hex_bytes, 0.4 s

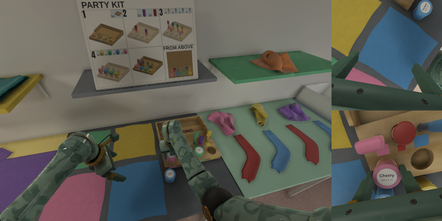R 28 642 361, 0 100 1, 98 0 21, 50. L -198 538 255, 29 94 18, 53 -1 -85, 110. Base. Head -12 42. Camera 709, 0 67 74, 100 0 0

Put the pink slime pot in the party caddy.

803800842800800800A26800800800800800800000800800800800800
